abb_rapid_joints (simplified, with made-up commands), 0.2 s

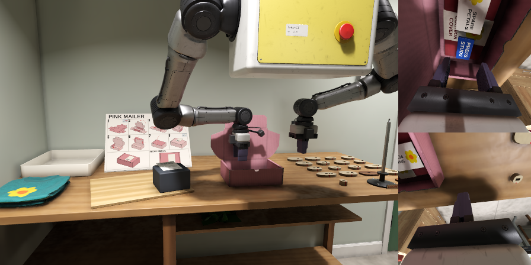R joints 60 54 -105 127 50 -71 79, 315 -222 146, 1 1 -100, 5 -100 -1, 0. L joints 42 19 -80 99 45 -89 -13, 389 15 108, 0 -1 -100, -100 -2 0, 56. Torso joints 492. Base. Camera -618 324 366, 98 -13 -15, -13 -99 1
T_ROB_R: MoveAbsJ [59.6,54.0,-104.6,126.7,50.1,-71.3,79.3], v10, fine, tool0;
T_ROB_R: g_MoveTo 0.0;
T_ROB_L: MoveAbsJ [42.2,19.1,-79.8,99.3,44.8,-89.0,-13.1], v10, fine, tool0;
T_ROB_L: g_MoveTo 56.1;
Set_torso [492.4];
Set_base [0.0,0.0,0.0];

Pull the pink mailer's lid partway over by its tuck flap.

T_ROB_R: MoveAbsJ [63.5,53.1,-104.0,129.9,52.2,-71.9,71.2], v200, fine, tool0;
T_ROB_L: MoveAbsJ [40.5,25.5,-77.5,105.8,46.5,-83.5,-14.4], v150, fine, tool0;
T_ROB_L: g_MoveTo 30.1;
